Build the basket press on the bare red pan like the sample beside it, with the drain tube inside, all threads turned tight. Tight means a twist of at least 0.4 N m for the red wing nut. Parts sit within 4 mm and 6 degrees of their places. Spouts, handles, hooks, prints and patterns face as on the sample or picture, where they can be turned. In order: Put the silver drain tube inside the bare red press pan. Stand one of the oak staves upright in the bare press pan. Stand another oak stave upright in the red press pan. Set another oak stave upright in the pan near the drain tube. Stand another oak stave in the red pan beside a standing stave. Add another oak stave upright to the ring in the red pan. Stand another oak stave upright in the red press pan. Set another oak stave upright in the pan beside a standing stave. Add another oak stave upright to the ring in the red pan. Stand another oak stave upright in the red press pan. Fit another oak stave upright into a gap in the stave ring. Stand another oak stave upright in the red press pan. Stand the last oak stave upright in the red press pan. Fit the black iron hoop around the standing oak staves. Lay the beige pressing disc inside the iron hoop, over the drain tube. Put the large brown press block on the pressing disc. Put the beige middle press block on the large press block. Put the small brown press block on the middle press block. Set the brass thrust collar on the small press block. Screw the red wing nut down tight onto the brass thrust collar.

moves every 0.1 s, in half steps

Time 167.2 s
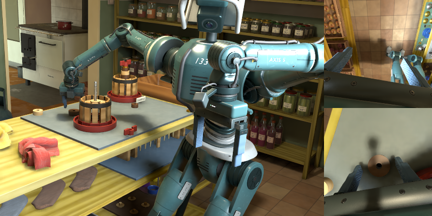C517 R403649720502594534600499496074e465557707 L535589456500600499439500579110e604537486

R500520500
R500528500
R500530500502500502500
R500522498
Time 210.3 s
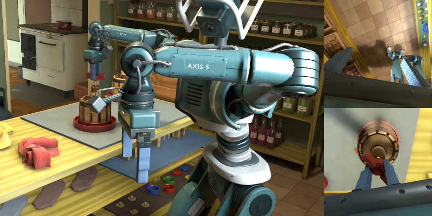C517 R434604685501600500456500410027e507561694 L490589435500600499469500595110e566537440

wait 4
R500498498
hold
hold
hold
R500500500
R500506500
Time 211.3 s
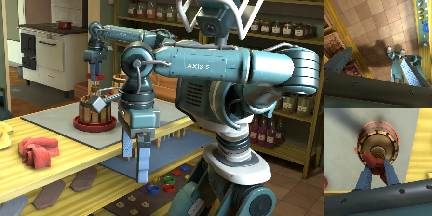C517 R434604685501600500455500410027e507561694 L490589435500600499469500595110e566537440

R500510500502500500500
R500510500
R502508500
R500506500
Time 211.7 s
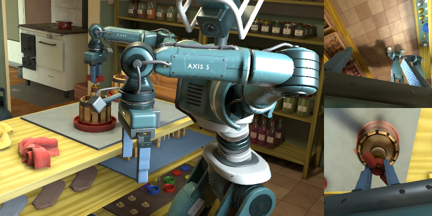C517 R434606685501600500455501411027e508561694 L491589435500600500469500595110e566537440

R500508500
hold
hold
R500504500500528500500
R500502500500560500500
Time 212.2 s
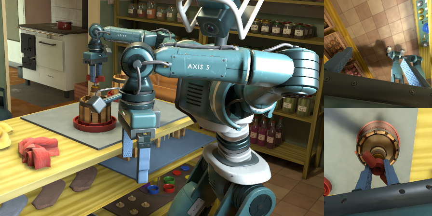C517 R434606685501600500442501418027e508561694 L491589435500600500469500595110e566537440

R500500500500584500500
R500500500500598500500e504502501
R500500500500606500500
R500500500500608500500
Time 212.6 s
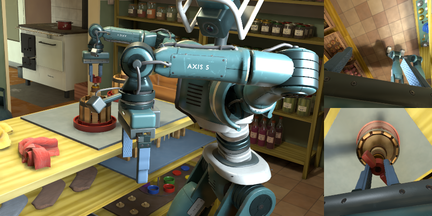C517 R434607685501600500405501470027e508561694 L490589435500600500469500595110e566537440

R502500500500606500500
R502500500500606502500
R502500500500608502500e506500501
R502500500500608500500
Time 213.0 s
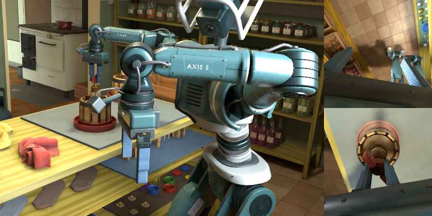C517 R434607685501600500413501549027e508561694 L490589435500600499469500595110e566538440

R502500500500608500500
R502500500500608502500
R502500500500606502500
R502500498500606500500
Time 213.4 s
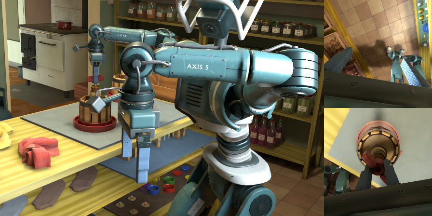C517 R434607685501600500487500599027e508560694 L490589435500600499469500595110e566538440

R502500498500604500500
R502500498500594502500
R502500498500560500500
R502500498500526500500
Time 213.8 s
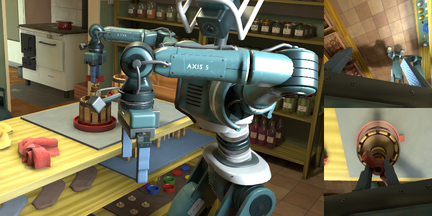C517 R434607685500600500543500590027e508559694 L490589435500600499469500595110e566538440

hold
hold
R502500498500500500540
R502500498500500500540
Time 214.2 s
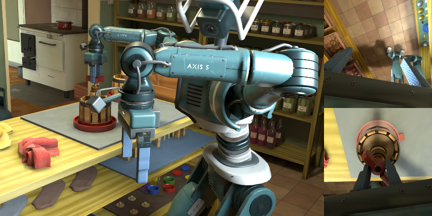C517 R435607685501600500545500589037e508559694 L490589435500600499469500595110e566538440

R500500500500498502538
hold
R500500500
hold
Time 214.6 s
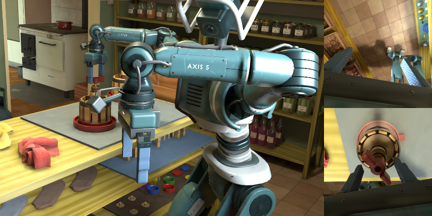C517 R435607685500600500544500590070e509559694 L490589435500600499469500595110e566538440

hold
hold
R500500498
R504498489
R509496477502500498500e500508502
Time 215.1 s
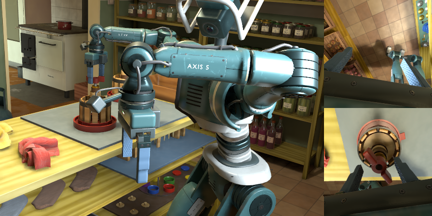C517 R435607683500600500544500590070e509559694 L490589435500600499469500595110e566538440

R515498466502496498500
R516500458500490500500
R510500451498486500500
R496500446500482500500
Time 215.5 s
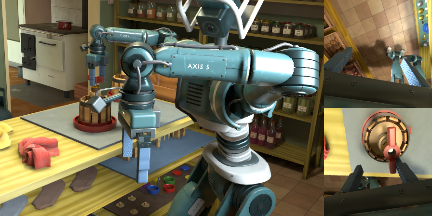C517 R437606673500600501537499593070e509559695 L491589435500600499469500595110e566537440

R477502451500480500500
R460500466500480500500
R451500492500480500500
R451500519500480500500
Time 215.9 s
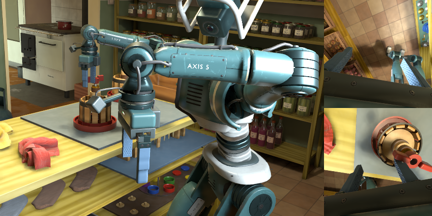C517 R429607669500600501522499598070e499568692 L490589435500600499469500595110e566537440

R468500541500480500500
R488500553500480500500
R514500556500480500500
R537500550500480500500
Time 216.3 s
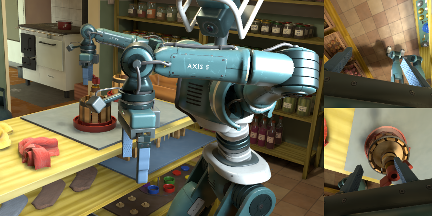C517 R428607679501600500506500600070e499569692 L490589435500600500469500595110e566537440

R555500531500480500500
R566500507502480500500
R563500480500482500500
R551502459500482500500
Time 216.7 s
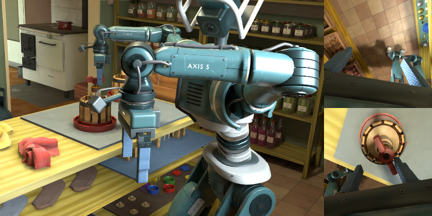C517 R440607680500600500493500600070e513555695 L491589435500600500469500595110e566537440

R524502448500480498500
R501502443498480498500
R475502452498480500500
R457500469500482500500
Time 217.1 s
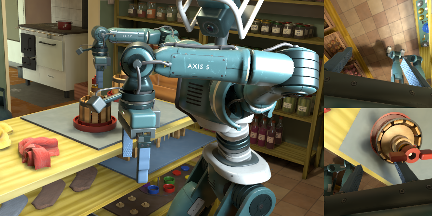C517 R440607668500600500476500597070e511557695 L491589435500600499469500595110e566537440

R450500496500480500500
R451502521500480500500
R467500544500480500500
R487500557500480500500
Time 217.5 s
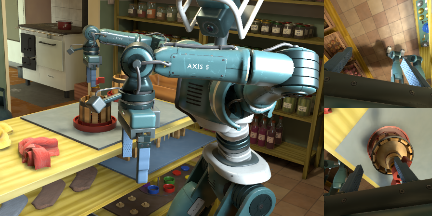C517 R431607674501600500461500592070e502565693 L490589435500600500469500595110e566537440

R513500560502480500500
R536500554502480500500e553456510
R556500535500482500500
R565500511500482500500
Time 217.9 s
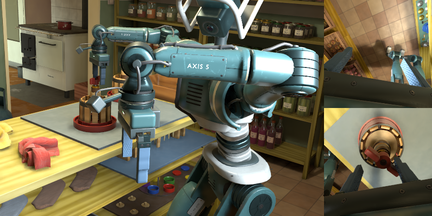C517 R440607684501600500448500585070e512557695 L490589435500600499469500595110e566537440

R560502483500480500500
R548502463500480500500
R524502450500480500500
R498500447500480500500
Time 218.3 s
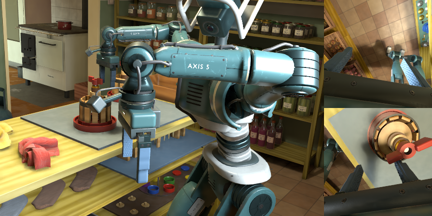C517 R448608675500600501435499576070e521550695 L491589435500600499469500595110e566537440

R474500456498480498500
R456502473498480500500
R447502498500480500500
R449502523500480500500
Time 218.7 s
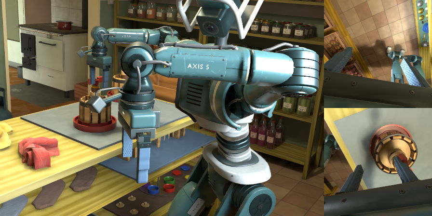C517 R439608672501600501424500565070e511557695 L491589435500600499469500595110e566537440

R465502546500480500500
R484502562500482500500
R510500563500482500500
R534500556502480500500
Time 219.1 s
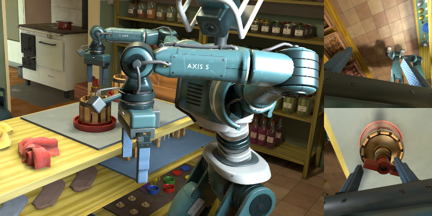C517 R437608684501600500415501553070e510558695 L490589435500600500469500595110e566537440

R552500537502480500500
R562502514500480500500
R557502489500480500500e555474499
R545502466500482500500
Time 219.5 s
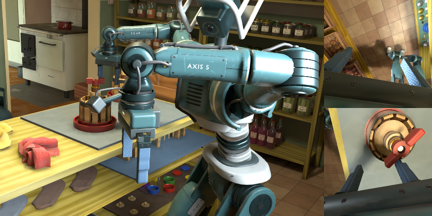C517 R450609685500600500408500539070e523550694 L491589435500600500469500595110e566537440

R522500451500482500500
R498500449500480500500
R472502458500480498500
R452504474500480498500
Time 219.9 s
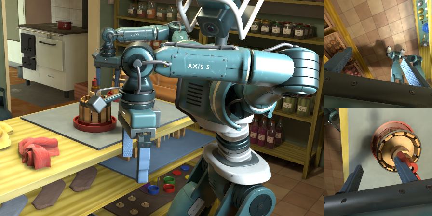C517 R447609676501600501403500525070e521551695 L491589435500600499469500595110e566537440

R443504499500480500500
R447502522498482500500
R460500537500488500500
R475502544
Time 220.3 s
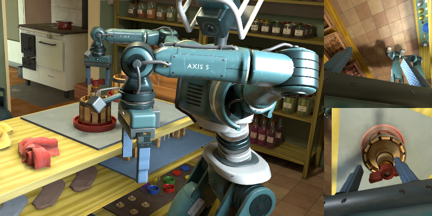C517 R437609681501600500401501514070e511558695 L490589435500600499469500595110e566537440

R483502535
R488504520
R490504508
R494502501
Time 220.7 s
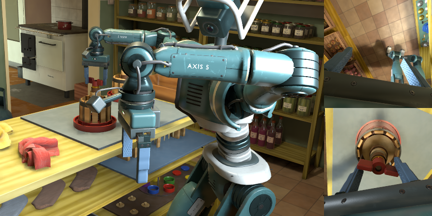C517 R435610685501600501401501514070e509560694 L490589435500600500469500595110e566537440

hold
hold
R500500500500500500460
R500500500500500500460
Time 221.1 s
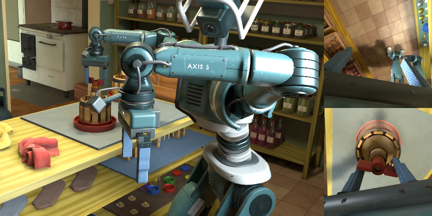C517 R434610685501600501401501514061e508560694 L490589435500600500469500595110e566537440

R500500500500500500460
R500500500500500500460
R500500500500500500460
R500500500500500500462
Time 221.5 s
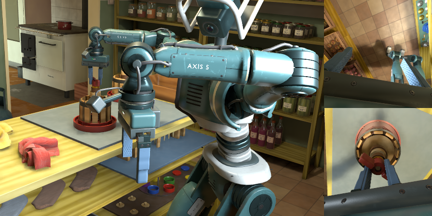C517 R434610685501600501401501514029e508560694 L490589435500600499469500595110e566537440

hold
hold
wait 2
R500500500500534500500
R500500500500568500500
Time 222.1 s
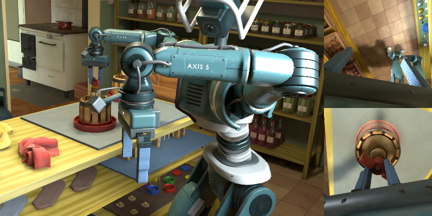C517 R434610685501600501403500524029e508560694 L490589435500600499469500595110e566537440

R500500500500580500500
R500500500500578500500
R500500500498564500500
R500500500498546500500
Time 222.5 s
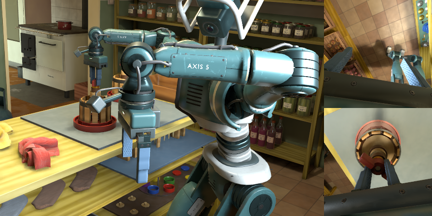C517 R434610685501600501431500572029e508559694 L490589435500600499469500595110e566537440

R500500500500526500500
R500500498500512500500
hold
hold
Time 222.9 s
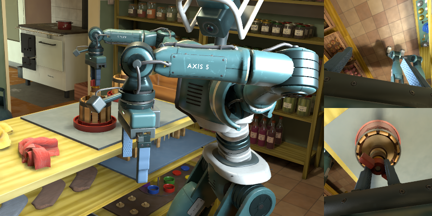C517 R434610685501600501441500581029e508559694 L490589435500600499469500595110e566537440

R500500500498534500500
R500500500498570500500e502504500
R500500500498590500500
R500500498498602500500
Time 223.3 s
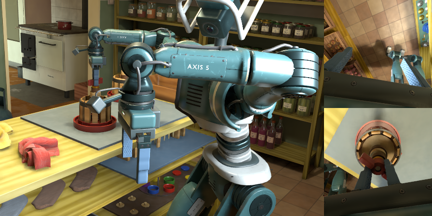C517 R434610685501600500482500598029e508560694 L490589435500600500469500595110e566538440

R500500498498606500500
R500500498498606500500
R500500500498598500500
R500500500498586500500
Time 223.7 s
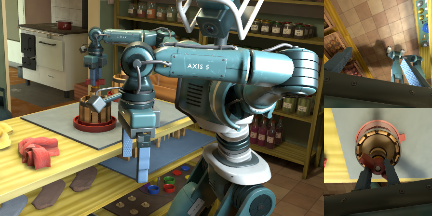C517 R434610685501600500550500587029e508559694 L490589435500600499469500595110e566538440

R500500500498574500500e498508502
R500500500498564500500
R500500500498550500500
R500500502498532500500
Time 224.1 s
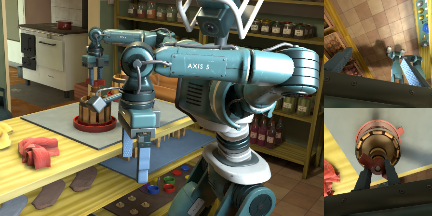C517 R434610684501600500574499568029e508560694 L491589435500600499469500595110e566537440

hold
hold
hold
R500500502498522500520
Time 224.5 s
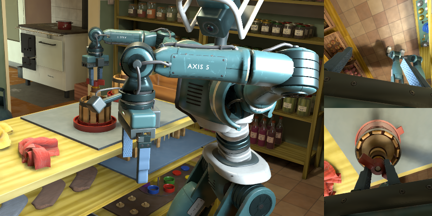C517 R434610684501600500575499566029e508560694 L491589435500600500469500595110e566537440

hold
hold
R500502498500512500500
hold
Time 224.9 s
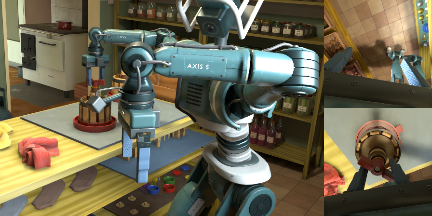C517 R434610685501600499580500560049e508560694 L490589435500600499469500595110e566537440

hold
R500498500
R500490500
R500476500
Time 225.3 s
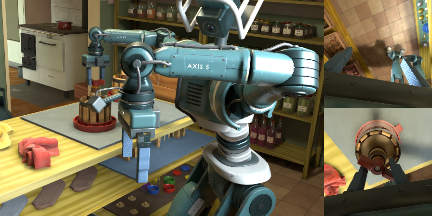C517 R434609685501600499581500559049e508560694 L490589435500600499469500595110e566537440

R503460496
R510448492
R529446479
R549452467
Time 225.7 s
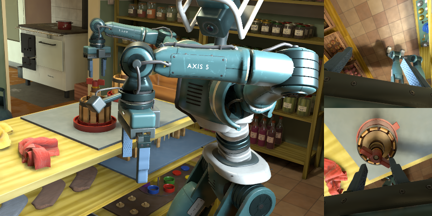C517 R437599682501600499581499559049e510558695 L490589435500600499469501595110e566537440

R563460459
R568466456
R554476462
R536484474
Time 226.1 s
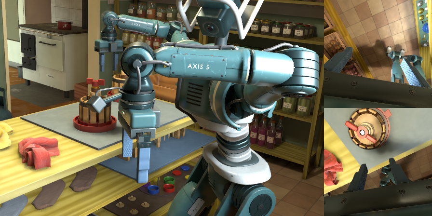C517 R451591673501600500581500559049e521551695 L491589435500600499469500595110e566537440

R517494487
R507498497
hold
hold
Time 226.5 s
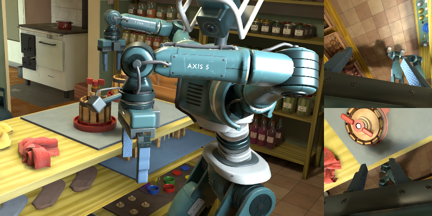C517 R453590672501600500581499559049e523550694 L490589435500600499469500595110e566537440

hold
hold
R498502500
hold
R498500500
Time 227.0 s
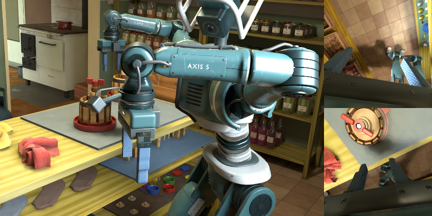C517 R453591672501600500581499559049e522550694 L490589435500600499469500595110e566537440

hold
hold
hold
hold
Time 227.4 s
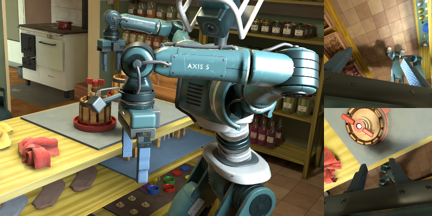C517 R453591672501600500581499559049e522550694 L490589435500600499469500595110e566537440

hold
hold
